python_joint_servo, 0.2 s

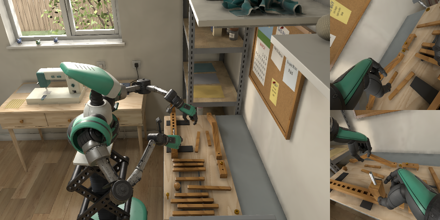R joints 44 45 -51 129 40 -60 84, 442 8 156, -1 68 -74, 100 0 -2, 27, tips 14 18 124, 15 76 125, 6 44 67, -10 42 58, -22 41 52. L joints 80 48 -69 112 48 -76 37, 551 133 199, 16 16 -97, -93 36 -10, 11, tips 16 -28 123, 16 -64 124, 6 -43 73, -10 -40 65, -21 -39 58. Torso joints 279. Base. Camera 425 -1316 1185, -2 85 -52, 100 0 -3
right.servo_j([0.773, 0.790, -0.883, 2.245, 0.699, -1.051, 1.471])
right.gripper.move(0.027)
right.move_thumb(0.014, 0.018, 0.124)
right.move_index(0.015, 0.076, 0.125)
right.move_middle(0.006, 0.044, 0.067)
right.move_ring(-0.010, 0.042, 0.058)
right.move_little(-0.022, 0.041, 0.052)
left.servo_j([1.397, 0.837, -1.207, 1.951, 0.846, -1.327, 0.652])
left.gripper.move(0.011)
left.move_thumb(0.016, -0.028, 0.123)
left.move_index(0.016, -0.064, 0.124)
left.move_middle(0.006, -0.043, 0.073)
left.move_ring(-0.010, -0.040, 0.065)
left.move_little(-0.021, -0.039, 0.058)
torso.move(0.279)
base.move(0.000, 0.000, 0.000)

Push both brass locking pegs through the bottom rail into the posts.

right.servo_j([0.771, 0.920, -0.827, 2.249, 0.901, -0.957, 1.321])
right.gripper.move(0.029)
right.move_thumb(0.014, 0.017, 0.124)
right.move_index(0.015, 0.077, 0.125)
right.move_middle(0.006, 0.043, 0.073)
right.move_ring(-0.010, 0.040, 0.063)
right.move_little(-0.021, 0.040, 0.056)
left.servo_j([1.417, 0.712, -1.246, 1.847, 0.783, -1.259, 0.531])
left.gripper.move(0.019)
left.move_thumb(0.015, -0.023, 0.124)
left.move_index(0.015, -0.070, 0.125)
left.move_middle(0.006, -0.043, 0.075)
left.move_ring(-0.010, -0.040, 0.067)
left.move_little(-0.021, -0.039, 0.060)
